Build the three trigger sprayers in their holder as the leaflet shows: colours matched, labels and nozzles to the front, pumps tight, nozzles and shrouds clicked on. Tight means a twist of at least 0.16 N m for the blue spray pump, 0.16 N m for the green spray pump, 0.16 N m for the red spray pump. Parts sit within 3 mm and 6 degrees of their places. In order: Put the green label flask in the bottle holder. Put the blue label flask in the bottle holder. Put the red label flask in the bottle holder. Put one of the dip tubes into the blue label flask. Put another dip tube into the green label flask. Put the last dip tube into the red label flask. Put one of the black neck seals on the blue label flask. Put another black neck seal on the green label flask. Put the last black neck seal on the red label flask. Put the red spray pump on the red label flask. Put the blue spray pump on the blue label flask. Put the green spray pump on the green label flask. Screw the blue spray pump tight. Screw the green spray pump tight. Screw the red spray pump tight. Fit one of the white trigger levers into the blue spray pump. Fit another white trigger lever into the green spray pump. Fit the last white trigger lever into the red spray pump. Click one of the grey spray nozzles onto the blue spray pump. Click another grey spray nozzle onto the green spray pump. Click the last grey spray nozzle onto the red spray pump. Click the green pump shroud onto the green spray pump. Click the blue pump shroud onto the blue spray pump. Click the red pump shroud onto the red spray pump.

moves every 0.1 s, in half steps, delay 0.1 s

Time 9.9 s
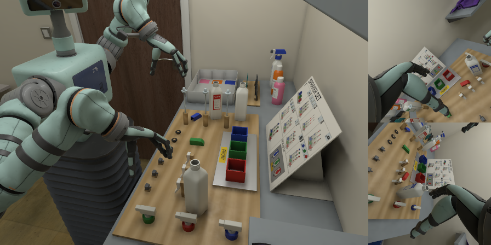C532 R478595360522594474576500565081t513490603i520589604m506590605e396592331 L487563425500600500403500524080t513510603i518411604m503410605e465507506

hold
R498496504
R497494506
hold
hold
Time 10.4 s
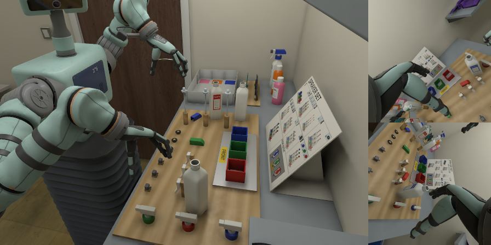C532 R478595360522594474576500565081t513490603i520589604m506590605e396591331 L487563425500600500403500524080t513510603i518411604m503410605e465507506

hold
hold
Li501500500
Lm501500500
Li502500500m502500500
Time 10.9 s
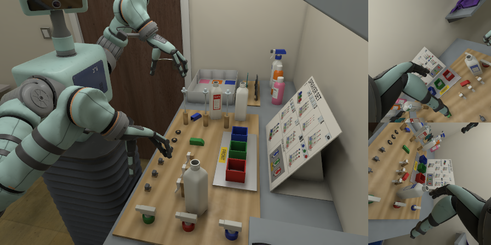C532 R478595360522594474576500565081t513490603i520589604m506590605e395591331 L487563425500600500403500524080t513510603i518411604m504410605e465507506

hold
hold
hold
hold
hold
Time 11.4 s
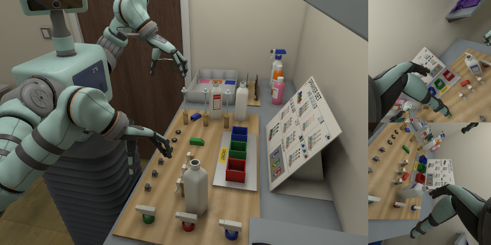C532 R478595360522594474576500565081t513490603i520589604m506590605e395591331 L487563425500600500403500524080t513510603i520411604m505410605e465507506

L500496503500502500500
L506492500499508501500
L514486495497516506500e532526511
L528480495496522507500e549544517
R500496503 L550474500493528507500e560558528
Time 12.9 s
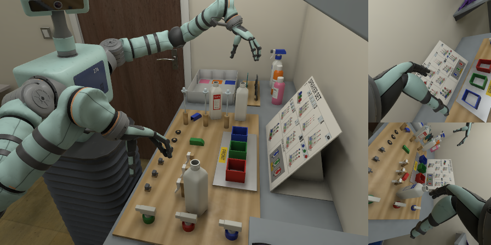C532 R478595360522594474576500565081t513490603i520589604m506590605e395591331 L558572483499600490420505560080t513510603i520411604m505410605e491562541

L536576659516494499500e479556545
L517556616511496500500e484536532
L508532570508496500500e488522517
L501512527e498508504
hold
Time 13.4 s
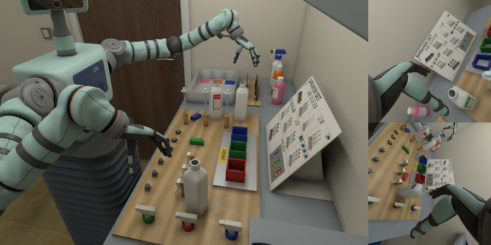C532 R478594361522594474576500565081t513490603i520589604m506590605e395591331 L566589516500600500418500557080t513510603i520411604m505410605e486575553

hold
hold
hold
hold
L496496501
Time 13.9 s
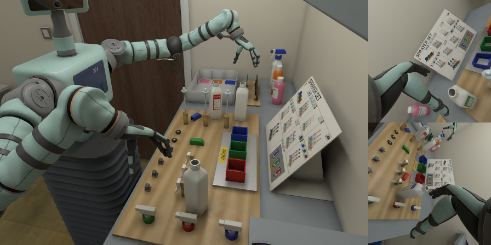C532 R478594360522594474576500565081t513490603i520589604m506590605e395591331 L566588515500600500418500557080t513510603i520411604m505410605e486575553

L496494501
hold
hold
L497510500t500499500i500504501m500502500
L497524500t500493501i500510501m500507500
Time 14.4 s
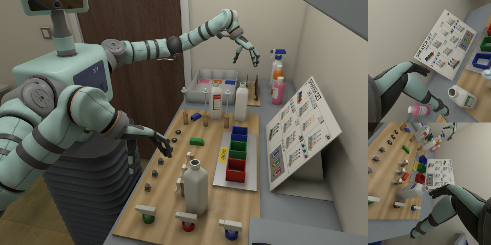C532 R478594360522594474576500565081t513490603i520589604m506590605e395591331 L566588515500600500418500557080t513510603i520411604m505411605e486575553

L497540503t500488501i500514501m500512500
L497550503t500485501i500512500m500512500
L497546500t500487500i500511500m500512500
L497532500t500488500i500509500m500512500
L497514500t500494500i500504500m500507500
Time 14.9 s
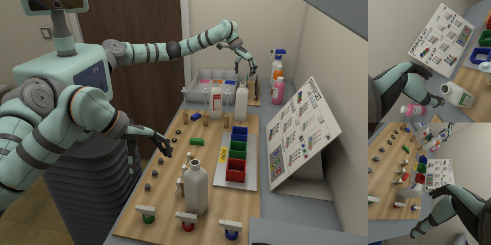C532 R478594360522594474576500565081t513490603i520589604m506590605e395591331 L566600515500600500418500557053t513494605i520429606m505426605e484581555

L497502500t500495500i500504500m500505500
Lt500496500
Lt501486498i500507499m500506499
Lt500499500i500501500m500501500
Li500499500
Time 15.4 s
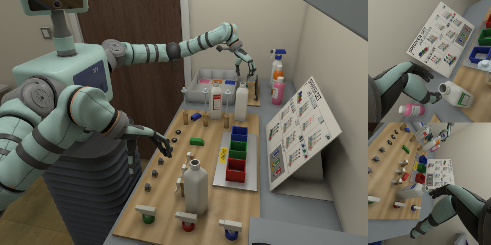C532 R478594360522594474576500565081t513490603i520589604m506590605e395591331 L566602515500600500418500557033t513482604i520437605m505435605e484583555

Lm500499500
hold
hold
L497502500t500501500
L497508500
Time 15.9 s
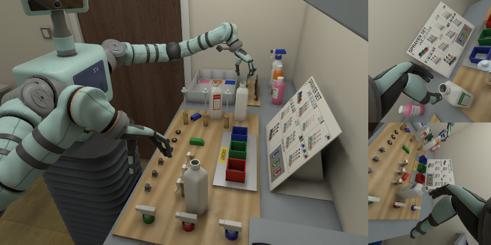C532 R478594360522594474576500565081t513490603i520589604m506590605e395591331 L566602515500600500418500557039t513486605i520435605m505435605e484583555

L496514498
L497520497
L497526497
L496530498
L496526498
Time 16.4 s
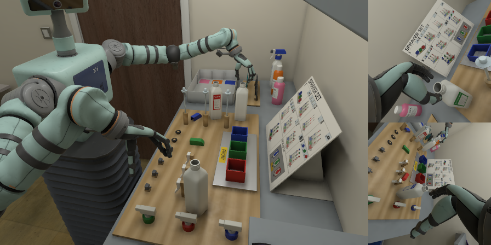C532 R478594360522594474576500565081t513490603i520589604m506590605e395591331 L566608515500600500418500557039t513487605i520435605m505435605e483585556

L497520500500498500500
L497514500
L497508500
hold
L499498501
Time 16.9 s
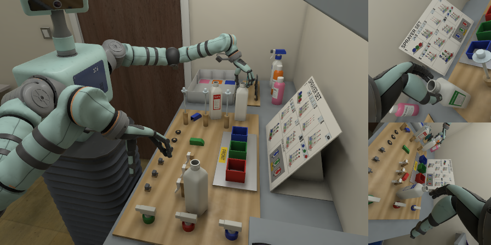C532 R478594360522594474576500565081t513490603i520589604m506590605e395591331 L565613514500600500417500556039t513487605i520435605m505435605e482588556

hold
hold
Lt500497500i500503500m500502500
Lt500495500i500505500m500504500
Lt500495500i500505500m500504500
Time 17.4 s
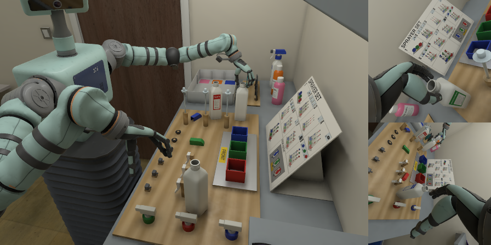C532 R478594360522594474576500565081t513490603i520589604m506590605e395591331 L565613514500600500417500556037t513486605i520436605m505436605e482589556

Lt500495500i500505500m500504500
Lt500496500i500505500m500504500
Lt500496500i500505500m500504500
Lt500496500i500505500m500504500
Lt500495500i500505500m500504500
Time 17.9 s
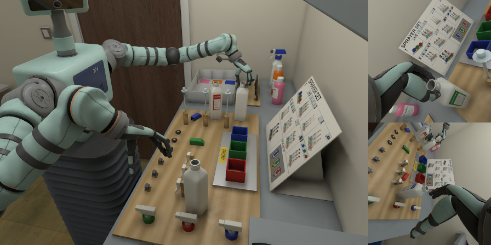C532 R478594360522594474576500565081t513490603i520589604m506590605e395591331 L565613514500600500417500556023t513479605i520444606m505443605e482589556

Lt500500499i500500499m500504501
Li500500499m500504500
Lt500494499i500504499m500501499
Lt501486497i499508499m500503498
Lt501482496i499509499m500504498
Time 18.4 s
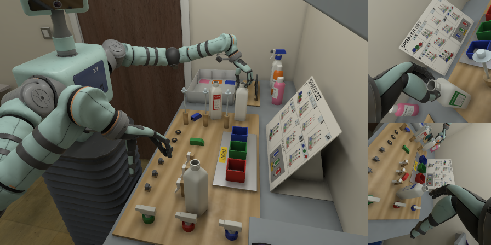C532 R478594360522594474576500565081t513490603i520589604m506590605e395591331 L566613514500600500417500556021t513479604i520445605m505445605e482589556

L497492500i498509498m500506498
L497484500t502485496
L494472494
L493460481
L488450459
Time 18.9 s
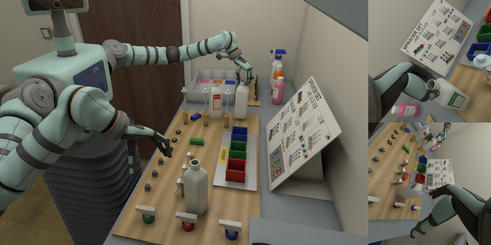C532 R478594360522594474576501565081t513490603i520589604m506590605e395591331 L565608512500600500417500556019t512477604i520445606m505445605e483586555

L480448433
L475450410t502485496i499510497
L474454395t503483495i499511496m500507497
L472462389t503481494i498512496m500508497
L469470386t503479493i498512496m499509496
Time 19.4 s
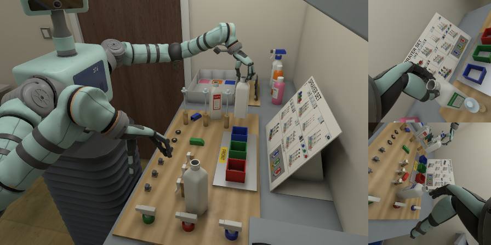C532 R478594360522594474576501565081t513490603i520589604m506590605e395591331 L560597491500600501417500556019t512477604i521446606m506445605e488581548

L470478385
L470484385499502499500
L469492383
L470496385
L472500392
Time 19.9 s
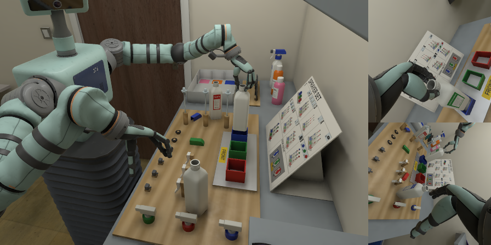C532 R478594360522594474576501565081t513490603i520589604m506590605e395591331 L552593458500600501417500556018t512477604i521446606m505446604e493577530

L474502406
L480502433
L487500460
L493498484
L497498500t504480493m500508497
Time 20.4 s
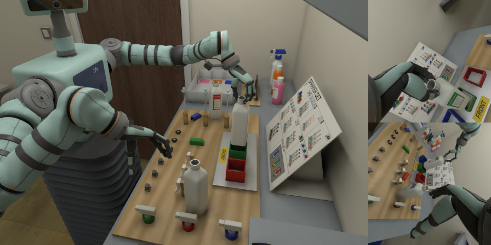C532 R478595360522594474576500565081t513490603i520589604m506590605e395591331 L547594437500600500417500556018t512477604i521446606m505446604e494576513

hold
hold
Li497513495
hold
hold
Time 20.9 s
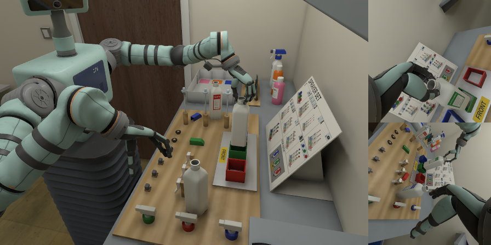C532 R478595360522594474576500565081t513490603i520589604m506590605e395591331 L547594437500600500417500556018t513477604i520446606m505446604e494576512

hold
hold
hold
L498496504
Lt502480494m501507498
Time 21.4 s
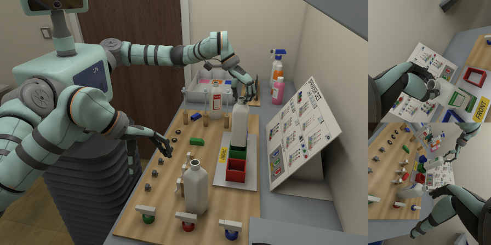C532 R478595360522594474576500565081t513490603i520589604m506590605e395591331 L547594438500600500417500556019t513477604i520446605m504446604e494576512

L498496504
hold
hold
L498500504499500501500
L498502504499498501500
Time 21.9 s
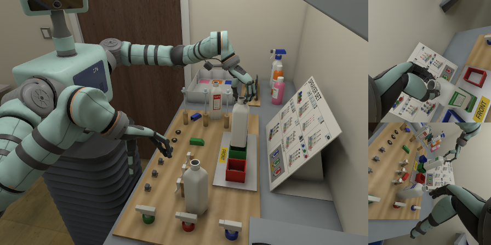C532 R478595360522594474576500565081t513490603i520589604m506590605e395591331 L547595438500600500417500556019t513478605i520446605m506446605e494576512

L497506503497498500500
L497510503497498500500
L497516503
L497522503
L498532504
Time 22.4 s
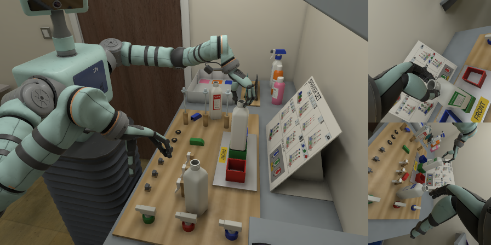C532 R478595360522594474576500565081t513490603i520589604m506590605e395591331 L547599438500600499417500555019t513478605i520446605m506446605e494579513

L498540504
L499540501
L499536501
L497524503
L497512503
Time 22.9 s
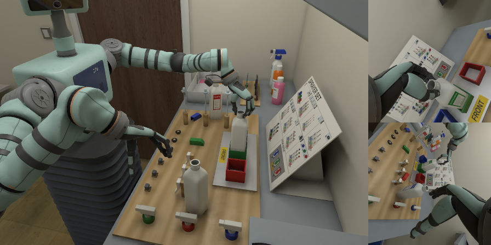C532 R478595360522594474576500565081t513490603i520589604m506590605e395591331 L547609438499600499417500555019t513477605i520446605m506446605e493584514

hold
hold
hold
Lt501489497i499507498m500504498
Lt501500500i500501500m500501500
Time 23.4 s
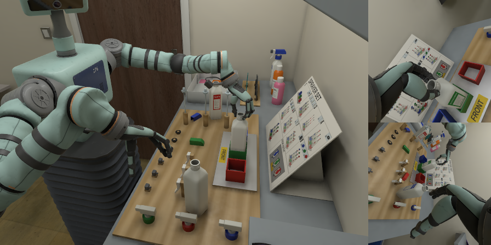C532 R478595360522594474576500565081t513490603i520589604m506590605e395591331 L547610438500600498417500555019t513478605i520446605m506446605e493585515

Lt500501500i500499500m500499500
Lt500501500i500498500m500498500
Lt500501500i500498500m500497500
Lt500502500i500497500m500497500
Lt500507500i500492500m500492500
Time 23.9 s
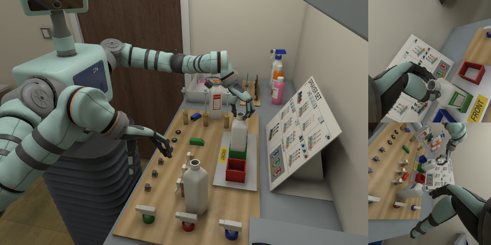C532 R478595360522594474576500565081t513490603i520589604m506590605e395591331 L547610438500600498417500555024t513480605i520443606m506443605e493585515

L497498503t500507500i500492500m500492500
hold
hold
hold
hold
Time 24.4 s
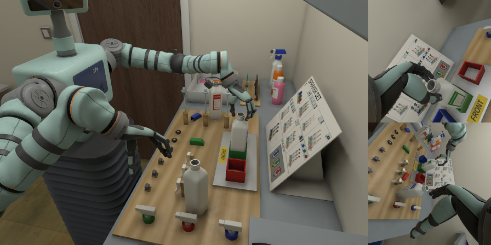C532 R478595360522594474576500565081t513490603i520589604m506590605e395591331 L547610438500600498417500555040t513487605i520435606m506435605e493585515

L497492503
L496484501
L489476491
L477468473500504500500
L462466451500510500500
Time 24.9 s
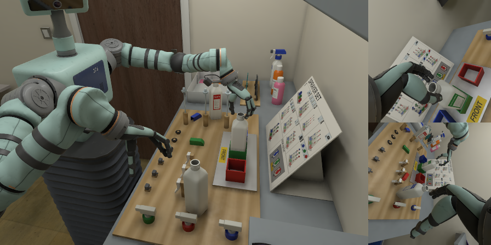C532 R478594360522594474576500565081t513490603i520589604m506590605e395591331 L545606435499600499417500556040t513487605i520435606m506435605e493583512

L447470429500512500500
L436478415500514500500
L429484408500514500500
L427490406500514500500
L429496408500516500500
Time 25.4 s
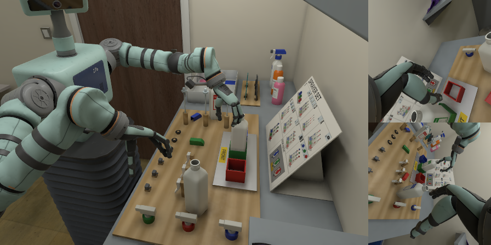C532 R478595360522594474576500565081t513490603i520589604m506590605e395591331 L530601413499600499424500565040t513487605i520435606m506435605e492579499

L427498406500516497500
L427500406500514497500
L432498411500514500500
L436496418500514500500
L446498435499512499500e463474444
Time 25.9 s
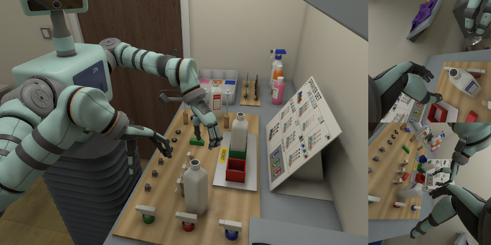C532 R478595360522594474576500565081t513490603i520589604m506590605e396591331 L511602387500600501434499575040t513487605i520435606m506435605e483576478

L466496458499508499500e474468464
L481494480e484478480
L493496496497502500500
hold
hold
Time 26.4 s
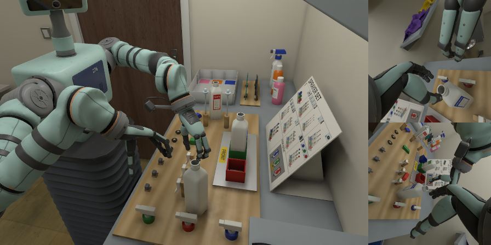C532 R477595360522594474576500565081t513490603i520589604m506590605e396591331 L504602378500600501438500579040t513487605i520435606m506435605e477570469

L497496503
hold
hold
hold
hold
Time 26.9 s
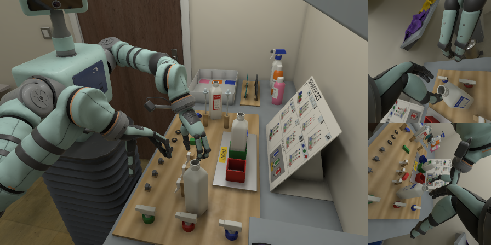C532 R477595360522594474576500565081t513490603i520589604m506590605e396591331 L504602378500600500438500579040t513487605i520435606m506435605e477570469

L498500504
L498506504e499496499
L497514503e500496500
L497518503500498500500e499500501
L497524503e499502501
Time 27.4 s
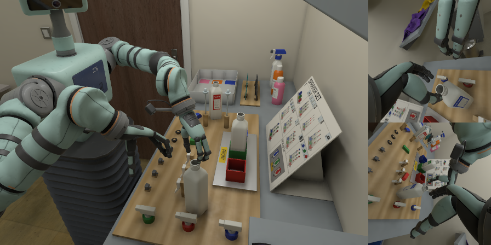C532 R478595360522594474576500565081t513490603i520589604m506590605e396591331 L504605378500600500438500579040t513487605i520435606m506435605e477570470

L498526504e500498503
L498524504e499502499
L497520503e497502500
L497514503e497500500
L498506504e497500497
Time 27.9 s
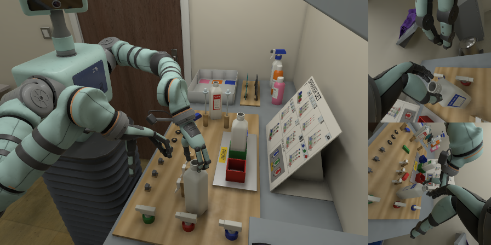C532 R478595360522594474576500565081t513490603i520589604m506590605e396591331 L504612378500600500438500578040t513487605i520435606m506435605e478570470

Le497498500
hold
hold
hold
Lt500493500i500506500m500505500
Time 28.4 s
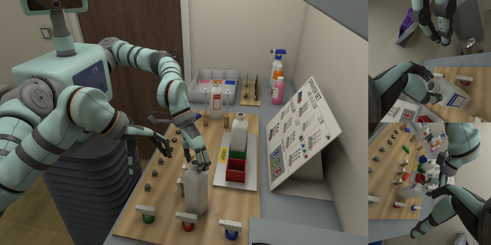C532 R478595360522594474576500565081t513490603i520589604m506590605e396591331 L504613378500600500438500578040t513487605i520435606m506435605e478569471

hold
Li500506500m500505500
Lt500494500i500506500m500505500
Lt500494500i500506500m500505500
Li500506500m500505500
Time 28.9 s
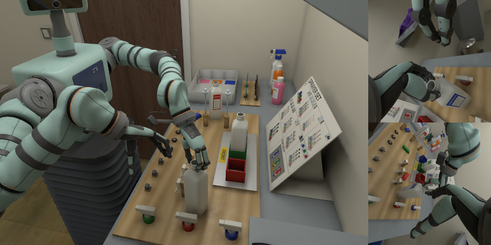C532 R478595360522594474576500565081t513490603i520589604m506590605e396591331 L504613378500600500438500578024t513479605i521443606m506441605e478569471

Lt500500499i499502500m500505500
Lt500492498i499504499m499503499
Lt501483495i498507497m499505497
Lt502477492i498510496m499508496
L497494503
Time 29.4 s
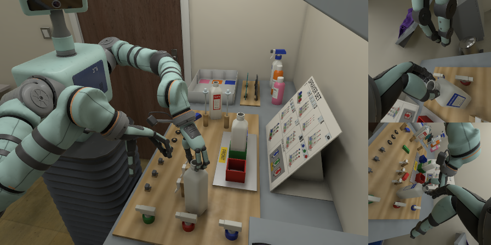C532 R478595360522594474576500565081t513490603i520589604m506590605e396591331 L504613378500600500438500578020t513477604i520446605m505444605e478569471

L497488503t502480493i499511497m500509497
L500480506
L505472511499498501500
L516464523500496500500
L530460540500492500500
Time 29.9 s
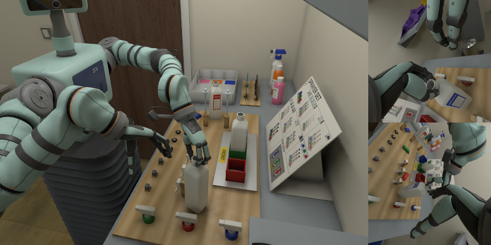C532 R477595360522594474576500565081t513490603i520589604m506590605e396591331 L505609379500600500437500578019t513476604i521445606m505444605e478568471

L537458562500488500500
L539460582500486500500
L533462598500486500500
L521464609500484500500
L511468613501484501500e530472601
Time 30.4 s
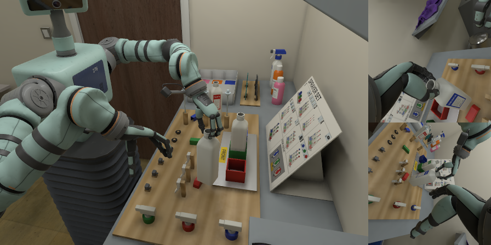C532 R478595360522594474576500565081t513490603i520589604m506590605e396591331 L515598400500600499428501569019t513476604i521445606m505444605e488563488

L504470615501486501500
L503474613501486501500
L507478615501484501500
L517482614503484503500
L528488611503486503500
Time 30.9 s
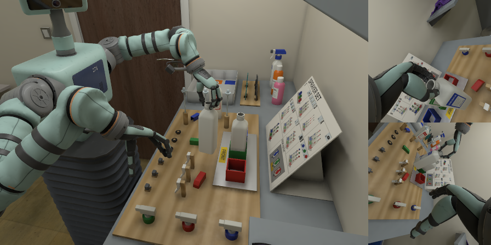C532 R477595360522594474576500565081t513490603i520589604m506590605e395591331 L518592431501600499419501558019t513476604i521445606m505444605e494557517

L543492603501486501500
L558498593501486501500
L573502582501488501500
L586506570501488501500
L589508556501488499500
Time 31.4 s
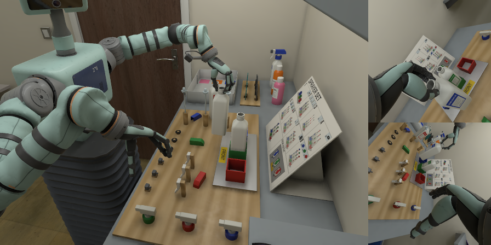C532 R478594360522594474576500565081t513490603i520589604m506590605e395591331 L537592457499600499411499546019t513476604i521445606m505444605e491558538

L587510542501490499500
L571510529501494499500
L548504518500496497500
L525500509
hold
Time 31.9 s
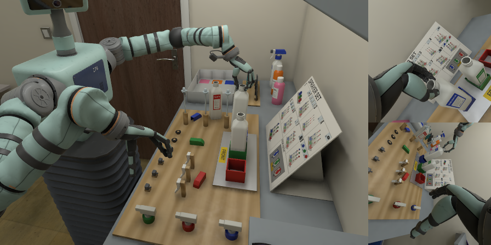C532 R478595360522594474576500565081t513490603i520589604m506590605e395591331 L553594464499600500409499542019t513476604i521445606m505444605e492561537

hold
hold
hold
Lt501481494i497512496m500510496
hold
